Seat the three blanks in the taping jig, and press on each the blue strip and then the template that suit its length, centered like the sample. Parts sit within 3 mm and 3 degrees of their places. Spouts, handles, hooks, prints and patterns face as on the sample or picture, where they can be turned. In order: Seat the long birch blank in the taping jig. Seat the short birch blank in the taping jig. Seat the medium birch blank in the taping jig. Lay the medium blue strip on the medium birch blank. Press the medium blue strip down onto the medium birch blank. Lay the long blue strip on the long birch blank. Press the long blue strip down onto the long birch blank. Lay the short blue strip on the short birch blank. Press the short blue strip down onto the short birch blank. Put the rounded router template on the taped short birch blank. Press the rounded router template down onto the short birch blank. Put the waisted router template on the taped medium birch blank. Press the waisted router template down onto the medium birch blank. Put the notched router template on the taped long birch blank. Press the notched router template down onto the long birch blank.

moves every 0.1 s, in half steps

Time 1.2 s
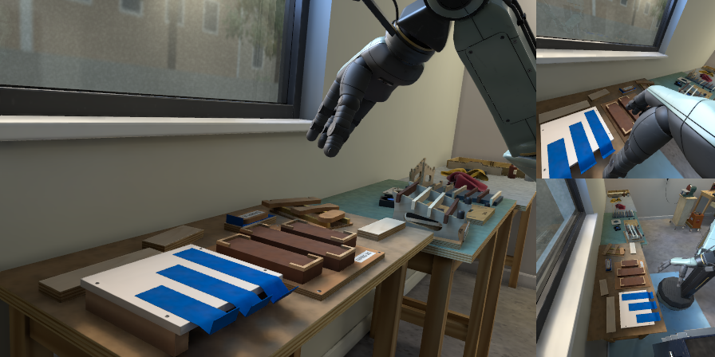C510 R520511415460591502498497600115t519487648i527625649m505626650r484626645e611517400

hold
B501500503
B504500511
B508500522
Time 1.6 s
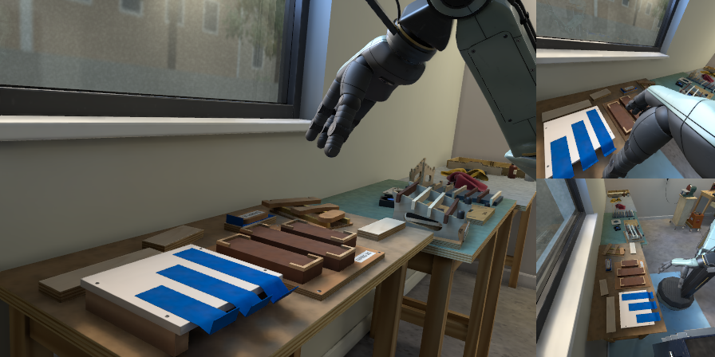C510 R519511412460591501495497600115t519487648i527625649m505626650r484626645e610517399

R499500498 B513500533
B516501542
B519501550
R499502498 B521501555
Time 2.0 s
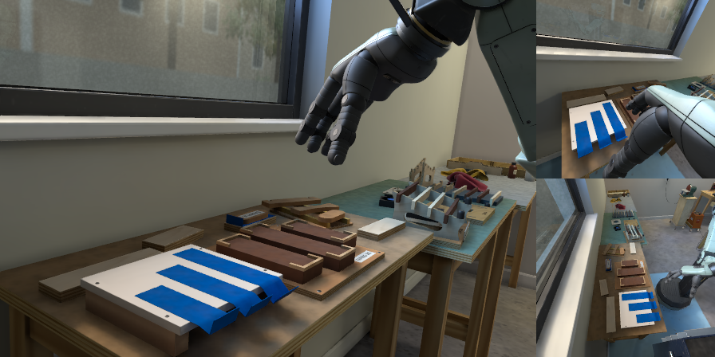C510 R516511393460591495482497598115t519487648i527625649m505626650r484626645e608517393

B523501559
B524501562
B524501563
B523501561
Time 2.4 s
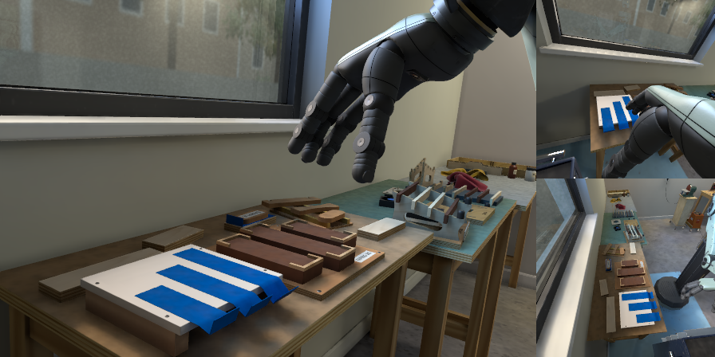C510 R515511366462592488464497593115t519487648i527625649m505626650r484626645e606517384

B521501557
B519501551
R502498500 B516501542
B513501533
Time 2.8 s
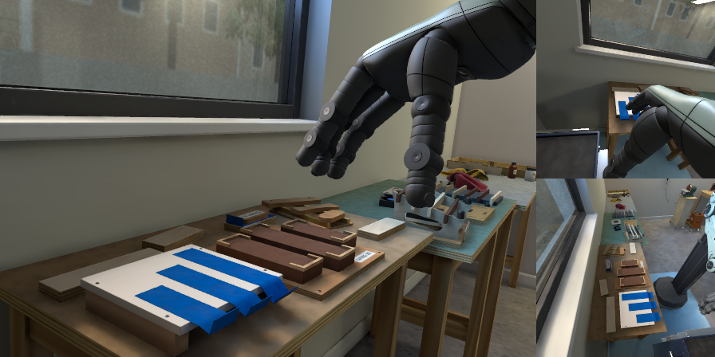C510 R518511345464592483451497587115t519487648i527625649m505626650r484626645e605517375

R500498502 B510501524
B505500513
R499500504 B504500502
B513500496
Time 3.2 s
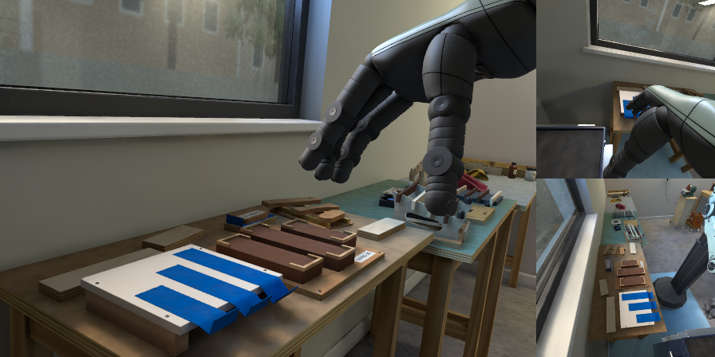C510 R519511341464591482448497585115t519487648i527625649m505626650r484626645e605517373

B527500492
B539500488
B546500485
B546500486
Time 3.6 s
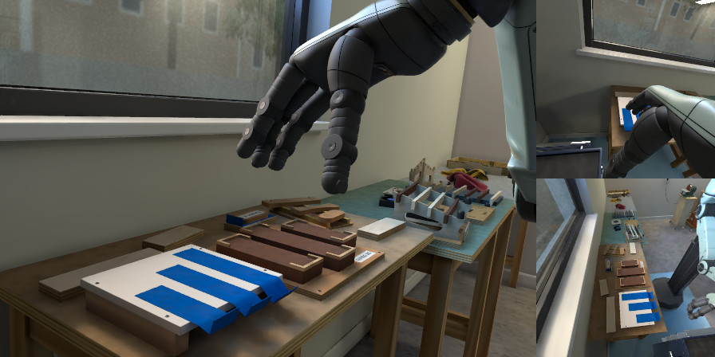C510 R500511356464592483451497587115t519487648i527625649m505626650r484626645e590517383

B539500488
B528500491
B513500495
hold
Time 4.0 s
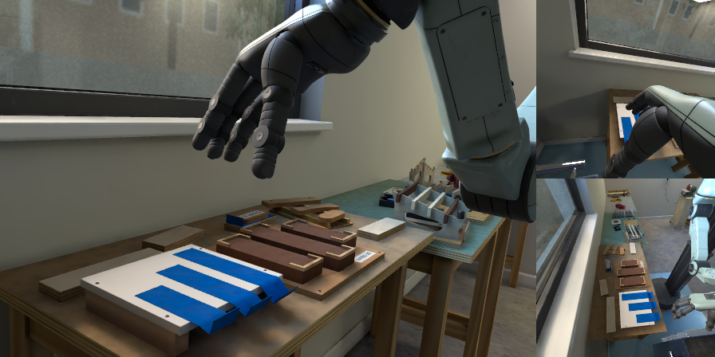C510 R489511365464592483453498588115t519487648i527625649m505626650r484626645e578517392

hold
hold
hold
hold
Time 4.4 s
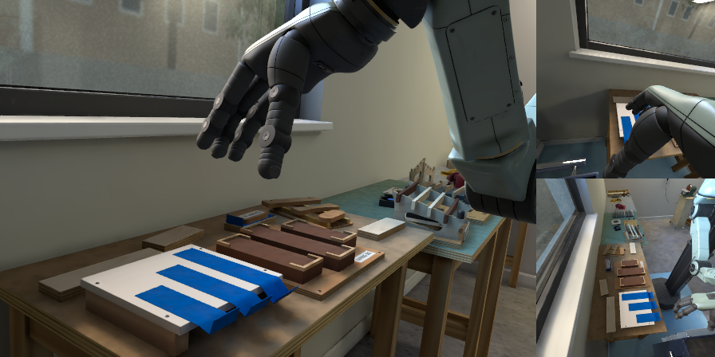C510 R490511364463591483453497588115t519487648i527625649m505626650r484626645e578517392

hold
hold
hold
hold
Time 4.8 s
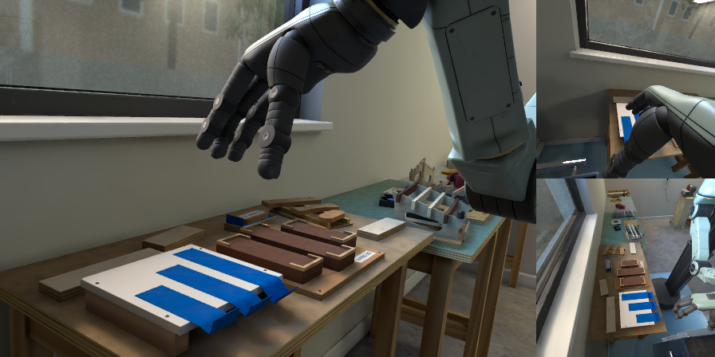C510 R491511364463591483453497588115t519487648i527625649m505626650r484626645e578517392

hold
Ri499500500m500496500
Ri497500500m500472496r500482501
Ri494500500m501440475r500449490
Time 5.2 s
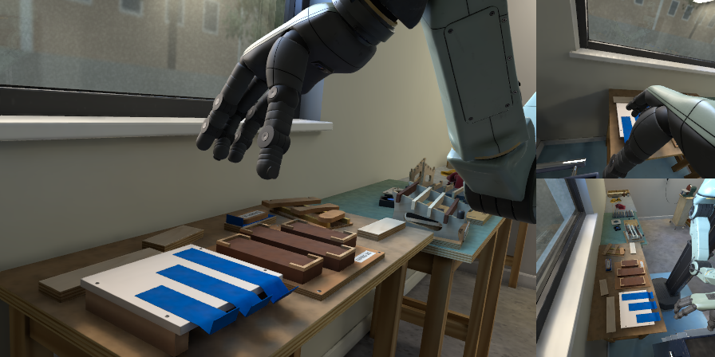C510 R490511364463591483453497588110t519487648i525625649m505609648r484616646e578517392

Ri494500499m502438453r502426457
Rm502459449r503442438
Ri498501499m502484468r503474446
hold
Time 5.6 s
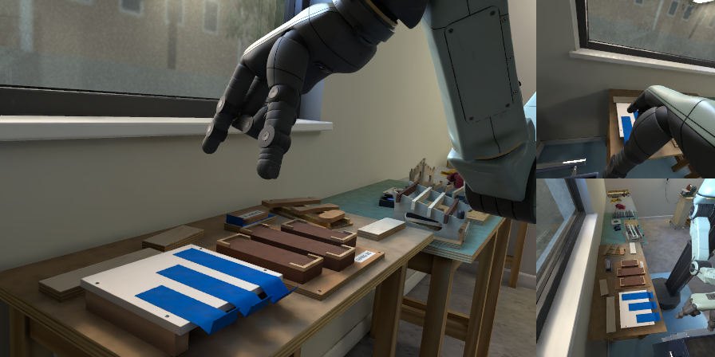C510 R490511364463591483453497588081t520487647i520620650m508554596r487548584e578517392

Rm501498493
Rr500500498 E499500
E486501
E459503
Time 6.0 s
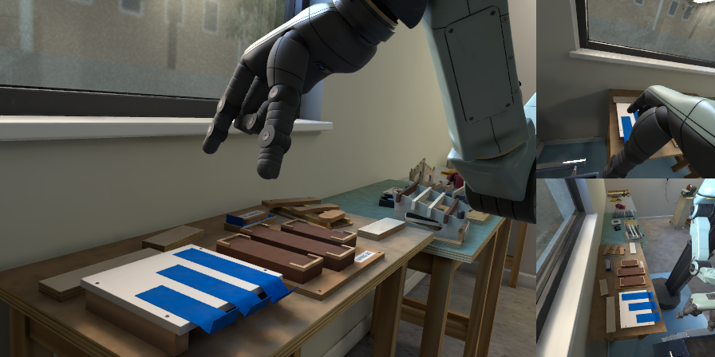C510 R490511364463591483453497588080t520487647i520620650m508553590r487548580e578517392

E428505
E409507
E410507
E433505
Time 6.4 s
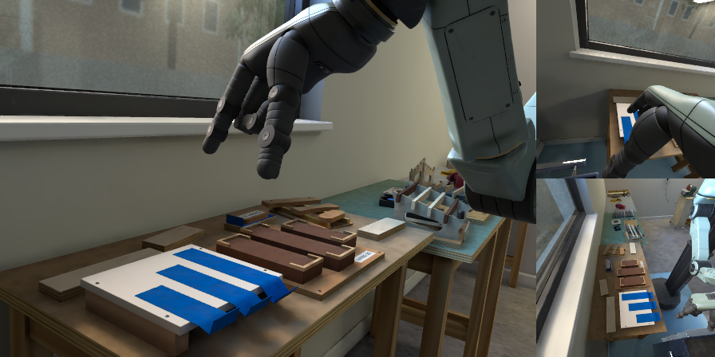C510 R490511364463591483453497588080t520487647i520620650m508553590r487548580e578517392

hold
hold
hold
hold
hold
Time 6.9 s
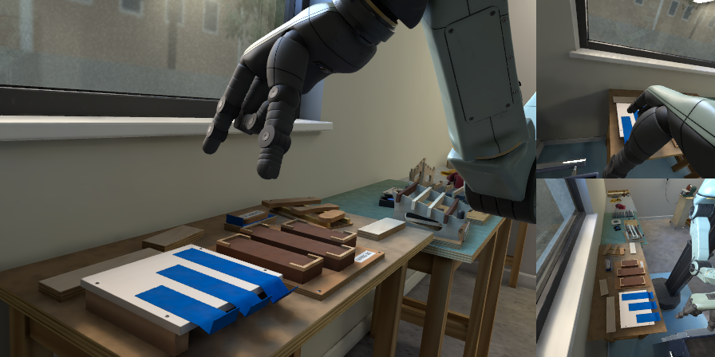C510 R490511364463591483453497588080t520487647i520620650m508553590r487548580e578517392

hold
R499500503i499501499
R492504517499498503500t500503501i499498500
R482510534498496505500t500507501i500495500
R467520555494492507500t500510501i500495499
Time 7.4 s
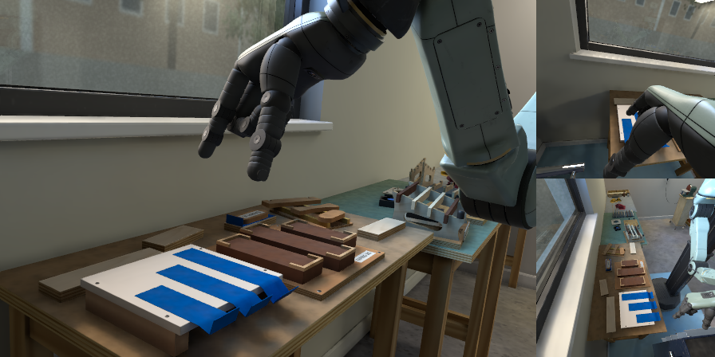C510 R488513369461590481451497587071t520492649i520611652m508553590r487548580e578520395

R455530573493490509500t500511500i500497498
R450536587494488511500t500511500
R450540587492488512500t500511500i500497499
R450542587491486510500t500505500i500496500
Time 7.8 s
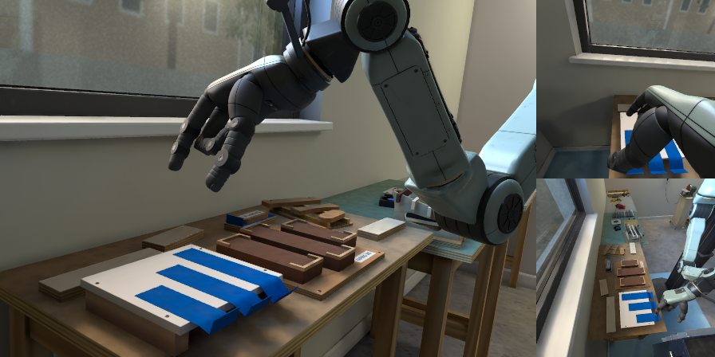C510 R476521386457586472443498582056t520505649i520608650m508553590r487548580e577530409

R450542587493486509500t500505500i500495500
R450542587494488507500t500503500i500495500
R449544585494488507500t500507500i500494500m500499499r500500499
R449546585494488507500t499500500i500499500
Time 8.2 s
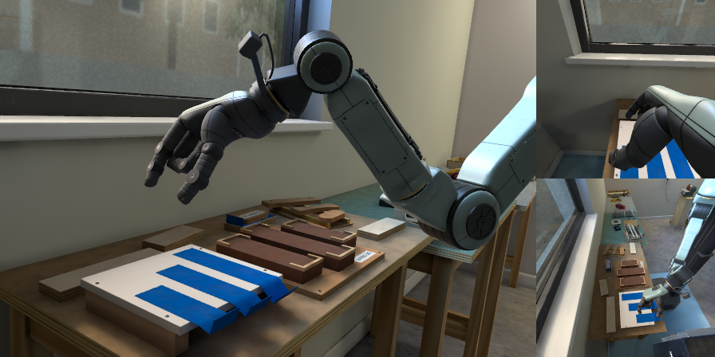C510 R465530405456582464435498576047t520510649i520602650m508552590r487548580e577538425

R449548585495488504500t500503500i500496500
R448546583497488503500t500499500i500501500
R448548583498490501500m500500501
R448552583500490500500
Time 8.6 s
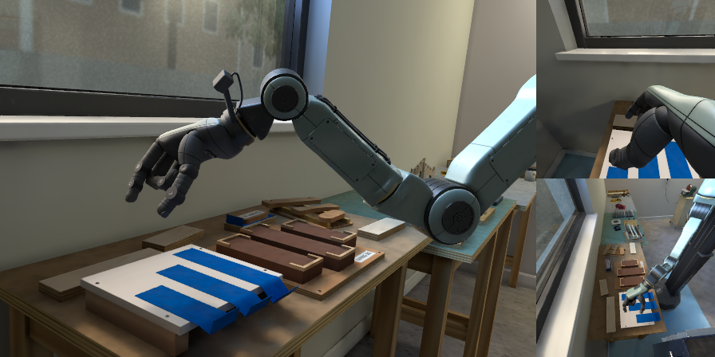C510 R454541423459581459428499570047t520510649i520602650m508552589r487548579e576539438

R448552581500488500500
R450554580500488500500r500500501
R451556580502490499500
R451558578503490497500
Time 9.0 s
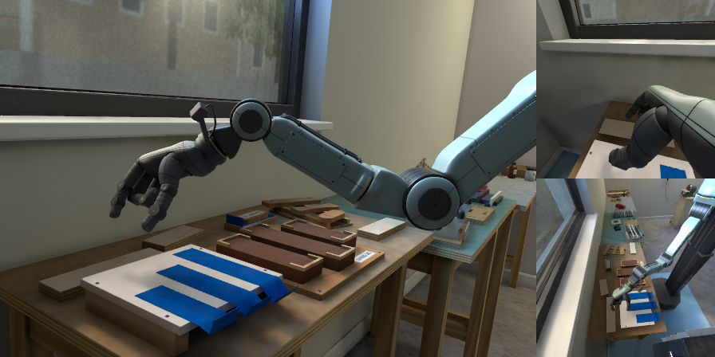C510 R443553440464582456422500563048t520510649i520602650m508552590r487548580e572537448

R453562572503490497500
R457564566504490498500
R463566557504492498500
R475554539502496499500
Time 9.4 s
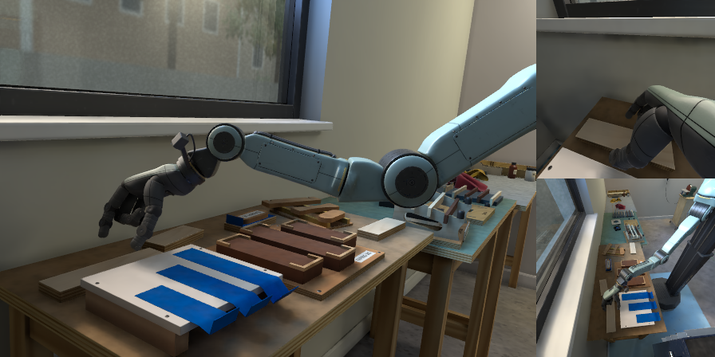C510 R435567454469583455418501557048t520510649i520602650m508552590r487548580e565529457

R485538522502498499500
R493520509
hold
hold
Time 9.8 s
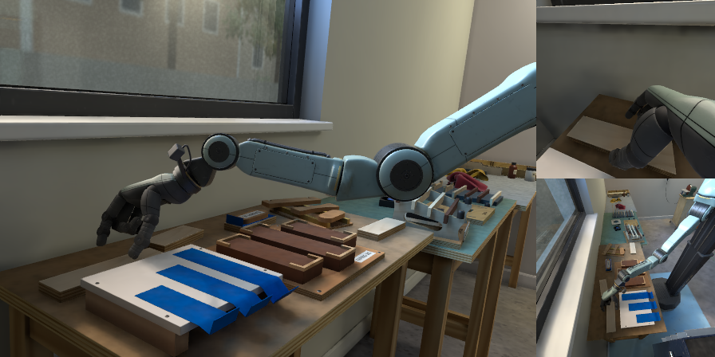C510 R433571456469584455418500557048t520510649i520602650m508552590r487548580e564527458

hold
hold
R498514494
R494528492
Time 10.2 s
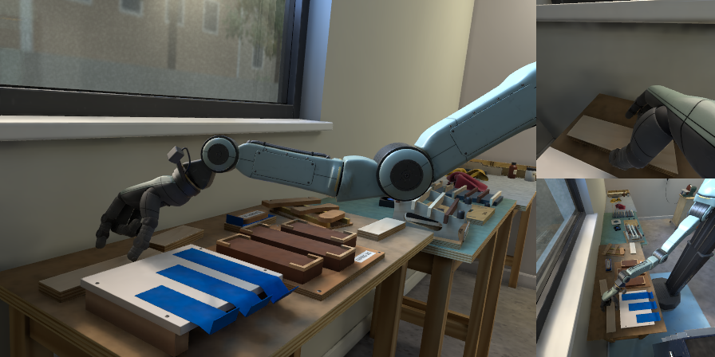C510 R433573455470584455418500557048t520510649i520602650m508552590r487548580e563527458

R494534492
R495532493
R498530496
R500524500
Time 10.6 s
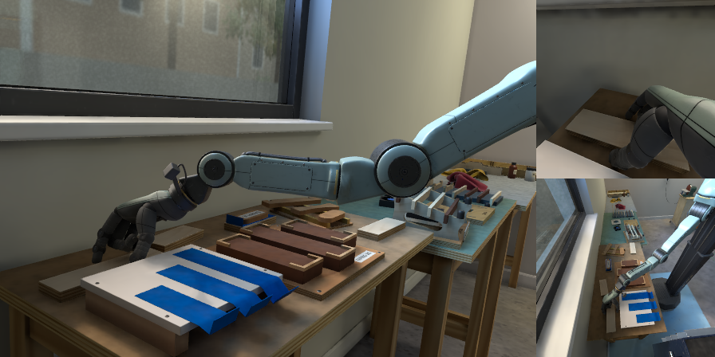C510 R432580454470584455418500557048t520510649i520602650m508552590r487548580e562525457

R500514500
hold
hold
Rt500502500i500498500
Rt500505500i500495500
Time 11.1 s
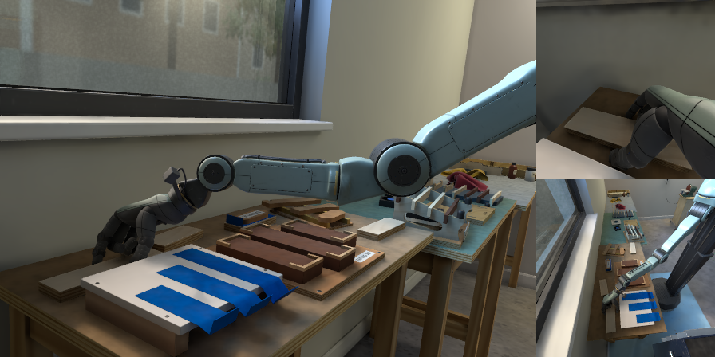C510 R432581454469584455418500557047t520511649i520601650m508552590r487548580e562525457

hold
Rt500505500i500495500
Rt500504500i500495500
Rt500504500i500495500
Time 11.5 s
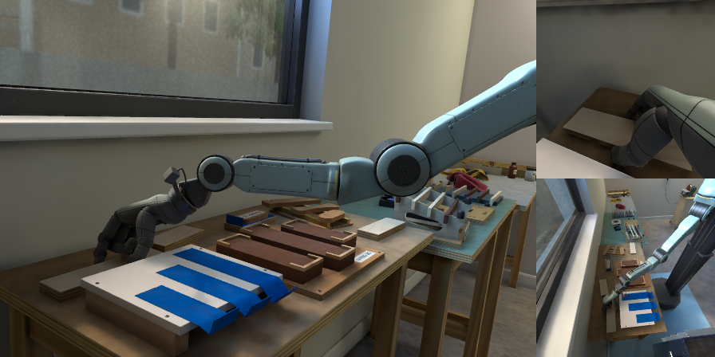C510 R432581454469584455418500557038t520516649i520595650m508552590r487548580e562525457

Rt500504500i499500500
Rt500505500i500495500m500500499r500500499
Rt500511499i501489499m500500496r500500496
Rt501515498i502482498
Rt501515498i502484498m500500496r500500496
Rt501517498i502482498m500500496r500500497
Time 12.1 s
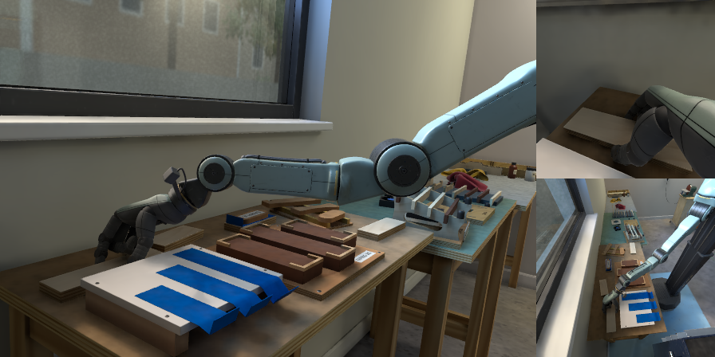C510 R432581454469584455418500557036t520518649i519594650m508552586r487548576e562525457

Rm500500496r500500497
Rm500500496r500500497
Ri502483497m500500496r500500497
R500496500m500500496r500501497
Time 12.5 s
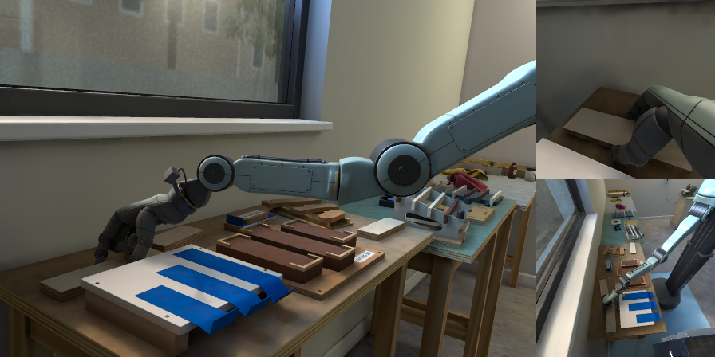C510 R432581454469584455418500557036t519518649i519594650m508552581r487548572e562525457

R503480501
R505462502500502500500m500501497r500501497
R517452508501508502500
R532448513501514502500
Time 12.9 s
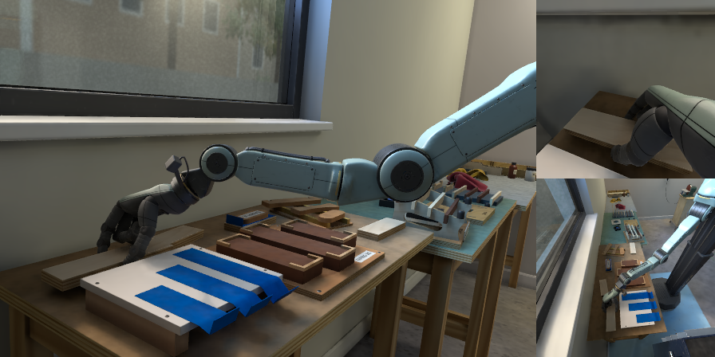C510 R433574455468584456419500559036t519518649i519593650m508553577r487550569e565528457

R541450515500518500500m500501499r500502499
R549454518500524500500
R558462523499528498500
R566468526499532498500
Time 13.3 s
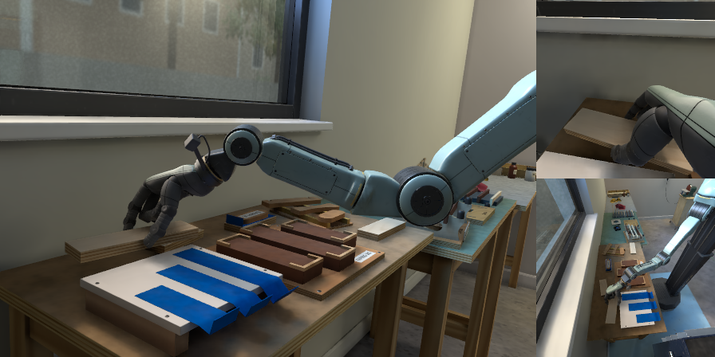C510 R444565459460584463431500572037t519518649i519593650m508554576r487552568e574538455

R573472528500534500500
R578478530500536500500
R576482531499538498500
R575486529499538498500
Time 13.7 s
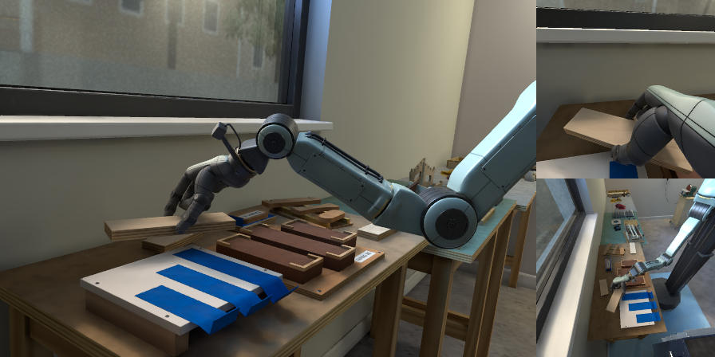C510 R460559466451584474453500588037t519518649i519593650m508554576r487552568e585547452

R575490529500538500500
R576494531502538499500
R576496531501538497500
R576498531499538498500
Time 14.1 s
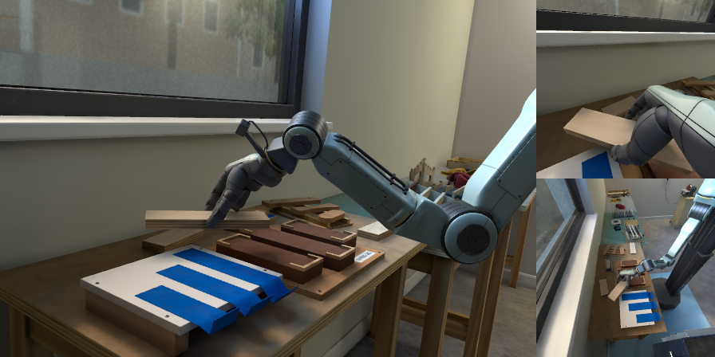C510 R476558473446583489480500598037t519518649i519593650m508554576r487552568e593552450

R574500531499538498500
R574502529501538497500
R574506529501538497500
R574506529499538498500
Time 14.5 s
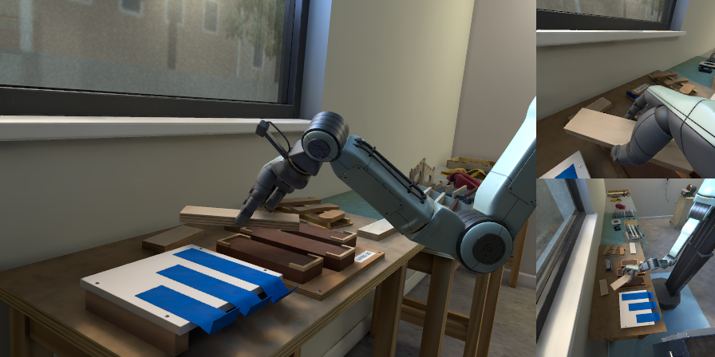C510 R493558481445584505509500600037t519518649i519593650m508554576r487552568e600555449

R574508531499538498500
R574510531502538499500
R574516531501538497500
R572518530501538497500
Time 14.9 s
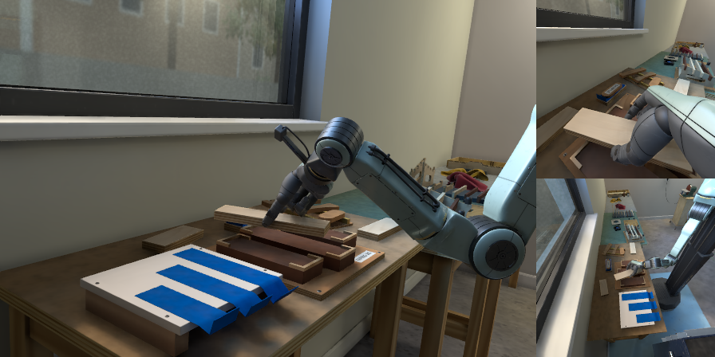C510 R509560488449584520536500593037t519517649i519593650m508554576r487552568e605558449

R569524529501536497500
R556526524500532500500
R540526518500524500500
R524520509501512497500
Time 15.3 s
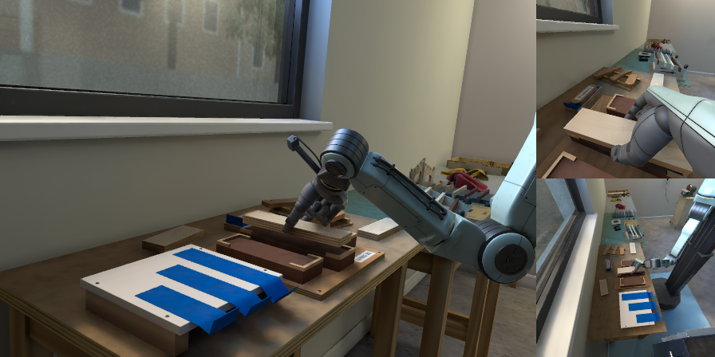C510 R522565494454583531557501582037t519517649i519593650m508554576r487552568e610559449

R511510504
R503502501499502498500
hold
hold
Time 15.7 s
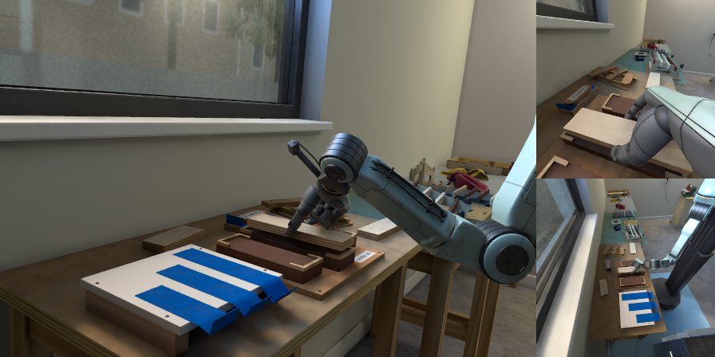C510 R523567494456584532558500581037t519517649i519593650m508554576r487552568e610559449

hold
R497502503502500495500
R496504506505500491500
R496508506
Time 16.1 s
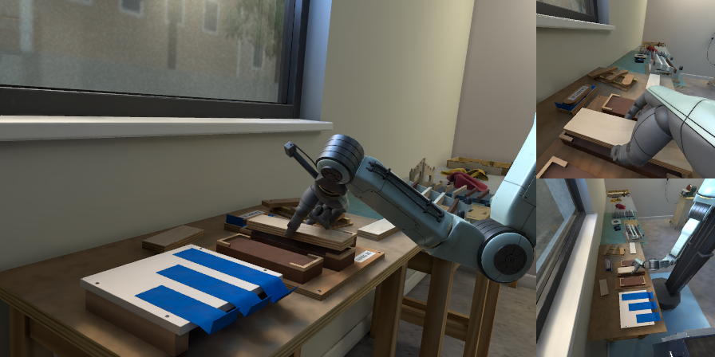C510 R523568495459585533558496581037t519517649i519593650m508554576r487552568e609559449

R496510502
R496506500
R493502499
R493504499
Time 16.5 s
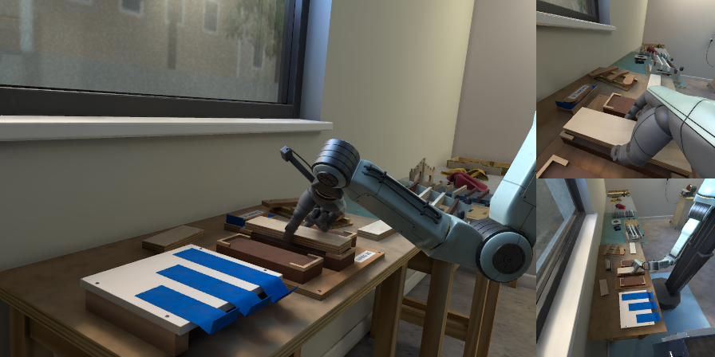C510 R522569496459585534558496581037t519518649i519593650m508554576r487552568e609559449

R497506497501500502500t503518498r499500499
R499506498499500507500
R500506500497500508500
R503504501496502506500
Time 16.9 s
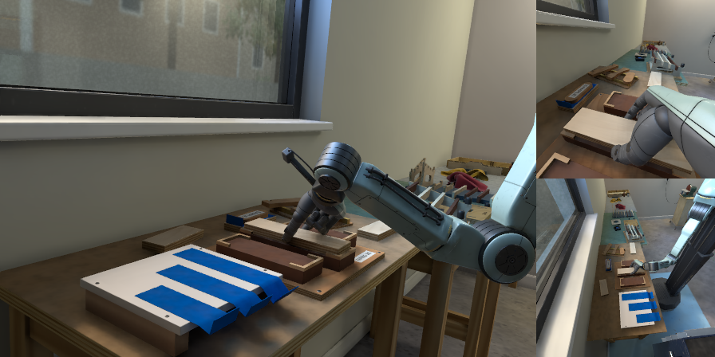C510 R521571495456584533559499581037t519518649i519594650m508554576r486552567e610559449

R503504503
R503502503498500501500
hold
hold
